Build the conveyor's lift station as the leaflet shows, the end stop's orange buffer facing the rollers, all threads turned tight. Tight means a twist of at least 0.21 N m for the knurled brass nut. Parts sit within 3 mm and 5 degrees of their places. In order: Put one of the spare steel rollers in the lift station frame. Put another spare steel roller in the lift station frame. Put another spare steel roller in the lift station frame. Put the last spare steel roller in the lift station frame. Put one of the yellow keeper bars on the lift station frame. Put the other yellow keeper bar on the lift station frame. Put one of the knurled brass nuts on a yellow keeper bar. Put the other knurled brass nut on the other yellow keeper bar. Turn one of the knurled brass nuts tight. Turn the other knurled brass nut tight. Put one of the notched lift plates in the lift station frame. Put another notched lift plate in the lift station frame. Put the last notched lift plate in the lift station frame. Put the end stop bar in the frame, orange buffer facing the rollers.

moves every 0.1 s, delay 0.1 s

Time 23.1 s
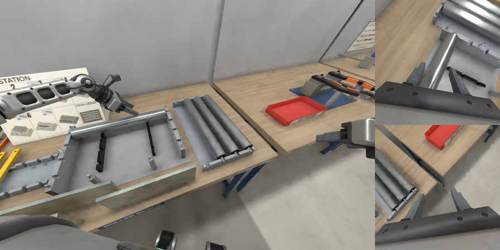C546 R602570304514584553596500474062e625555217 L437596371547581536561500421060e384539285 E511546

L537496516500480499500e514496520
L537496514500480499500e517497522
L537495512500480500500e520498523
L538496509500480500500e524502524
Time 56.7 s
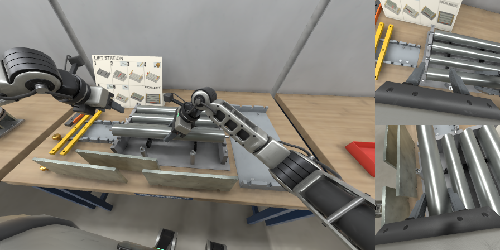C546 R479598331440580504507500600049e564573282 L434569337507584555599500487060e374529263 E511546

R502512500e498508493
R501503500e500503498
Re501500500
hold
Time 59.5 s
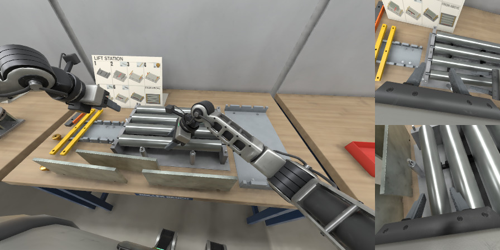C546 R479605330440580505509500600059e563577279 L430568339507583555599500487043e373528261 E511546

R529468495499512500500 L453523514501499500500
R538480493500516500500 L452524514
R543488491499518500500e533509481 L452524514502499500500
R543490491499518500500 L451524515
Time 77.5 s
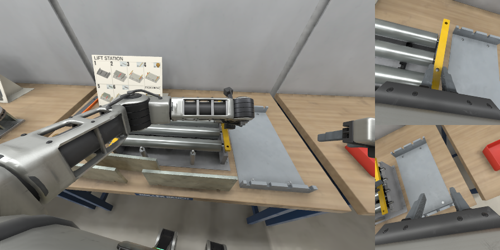C546 R602569304514583553596500473059e625555217 L540598353505579561600500492020e466551313 E511546

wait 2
L500499500
L500501500
L500504500501499500500
L500505499
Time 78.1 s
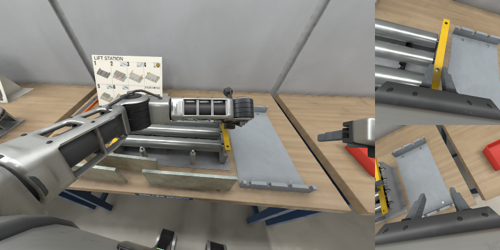C546 R602569304514583553596500474059e625555218 L540598353505579562600500492020e466551313 E511546

L500505499
L500504499
L500504500
L500504500
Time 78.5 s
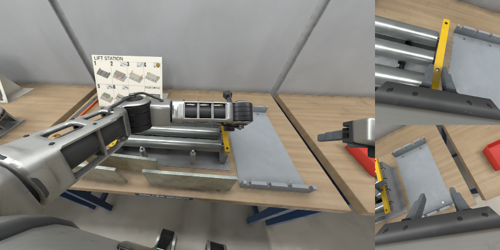C546 R602569304514583553596500474059e625555217 L540601353504578562600500493020e466552312 E511546

L500505500
L500505499
L500504499
L500504500
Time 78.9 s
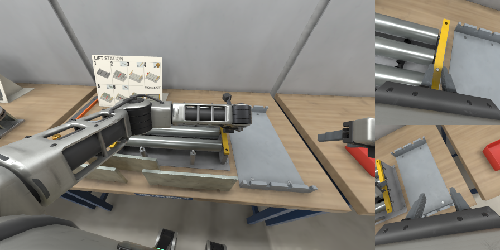C546 R602569304514583553596500474059e625555218 L540603353504578562600500493020e466553312 E511546

L500504500
L500504499
L500503499
hold
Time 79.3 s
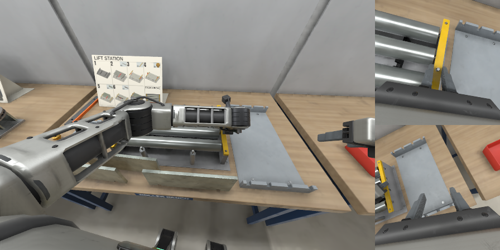C546 R602569304514583553596500474059e625555218 L540606353504578562600500493020e466554311 E511546

hold
L500501500500500500510
hold
hold
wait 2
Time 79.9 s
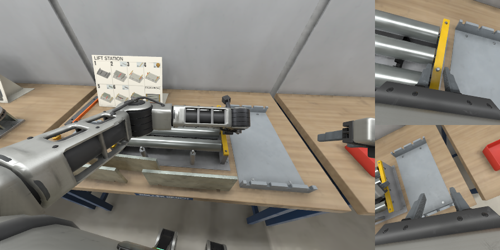C546 R602569304514583553596500474059e625555218 L540606353504578562600500493030e466555311 E511546

hold
L500488500
L499475500
L494462500
L487456500500500501518
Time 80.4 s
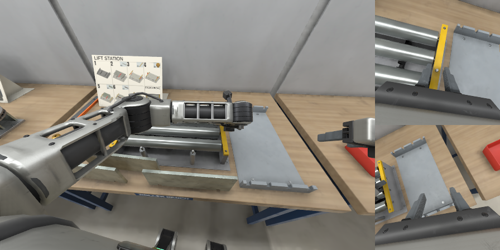C546 R602569304514583553596500474059e625555218 L540599353504578562600500493030e466552312 E511546

L470466498e470482511
L454482497499500500500e454490510
L445494497
L444499497500500500500
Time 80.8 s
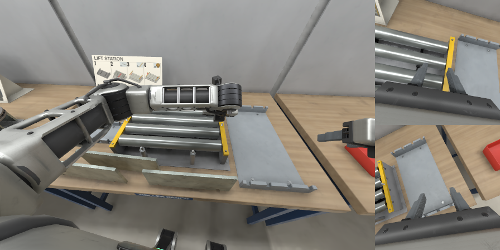C546 R602569304514583553596501474059e625555218 L525586352504579562600500492048e454546317 E511546

L443501497
L442501497
L442501497499501500500
L443501496
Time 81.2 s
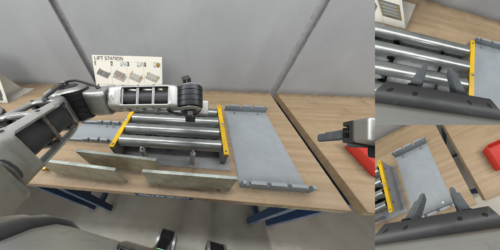C546 R602569304514583553596501474059e625555218 L501586351505578562600500492048e429546315 E511546

L443501496e445492477
L444501496
L444501497
L444500496
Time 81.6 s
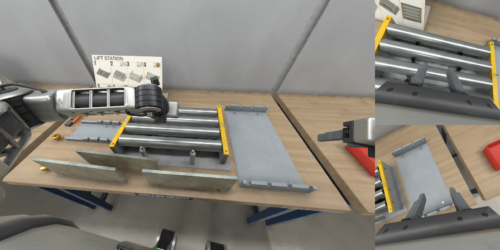C546 R602569304514583553596501474059e625555218 L477586349506579562600500491048e405543305 E511546

L444500494500501500500
L444500492500502500500
L445500490
L445500489500502501500
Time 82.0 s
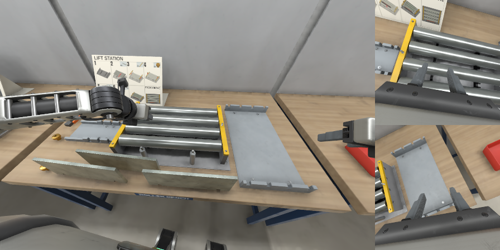C546 R602569304514583553596500474059e625555218 L452586346507579561599500489048e385538286 E511546

L446500486499503501500
L446500484499503500500
L447500482500503500500
L447501480500503500500e493479442
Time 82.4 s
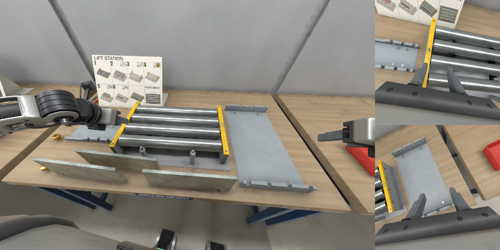C546 R602569304514583553596500474059e625555218 L429586340509579561599500485048e373529262 E511546

L448500480499504500500e498482445
L448500480499504500500
L448501480499504500500
L447500480500504501500
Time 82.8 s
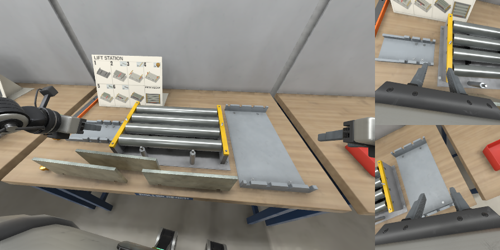C546 R602569304514583553596500474059e625555218 L410586332512579560598500480048e372521238 E511546

L447500480500504501500e508487470
L448500480499504500500e506501472
L449500480499504500500e505510475
L449501480500505500500e504515480
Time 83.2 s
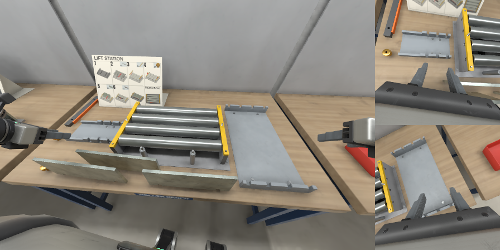C546 R602569304514583553596500474059e625555218 L384586322515580558597500475048e375516224 E511546

L448501479500505501500e503518485
L449502480499504501500e501517492
L456511482499503500500
L465523486500503500500
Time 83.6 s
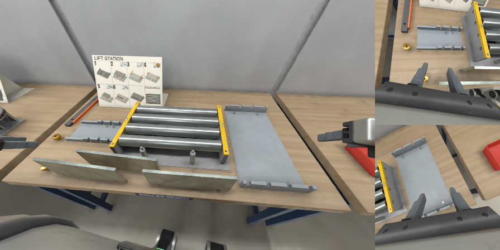C546 R602569304514583553596500474059e625555218 L362587314518580557595500469048e377523217 E511546

L479535492
L492540498
L498536500
R500500500 L500527500
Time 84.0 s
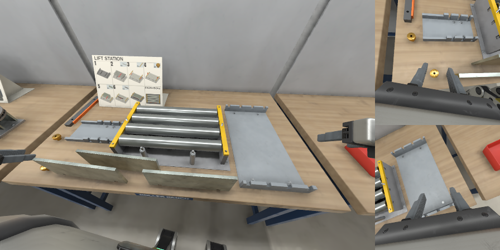C546 R602569304514583553596500474059e625555218 L355602311520580557594500467048e375530220 E511546

L500515499
L500505500
hold
hold
L500511499
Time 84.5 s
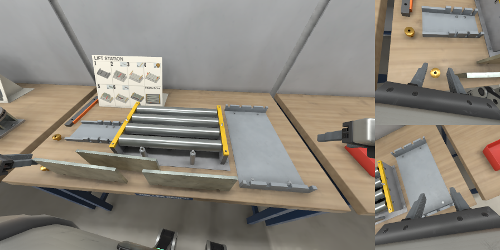C546 R601569304514583553596500474059e625555218 L355608311520580557594500467048e375533222 E511546

L501523499499500500500e499511506
L501528500e499514507
L500527500
L500522500
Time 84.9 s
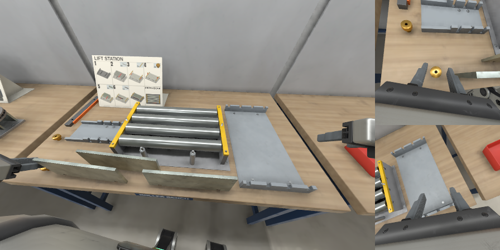C546 R601569304514583553596500474059e625555218 L355615310520580556594500467048e374536224 E511546

L500516500
L499509500
hold
L500500500
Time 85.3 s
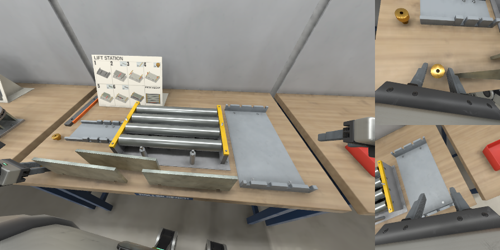C546 R601569304514583553596500474059e625555218 L355622310520580556594500467048e374540227 E511546

L500500500500500500460
L500500500500500500460
L500500500500500500467
hold
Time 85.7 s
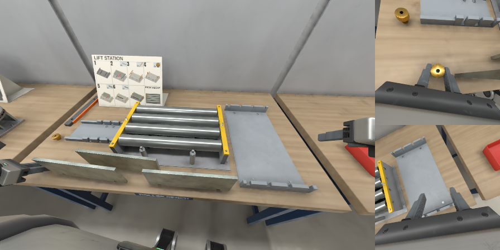C546 R601569304514583553596500474059e625555218 L355622311520580556594500467031e374540227 E511546

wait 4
L500488500
L500476500
L501462499
L501452499
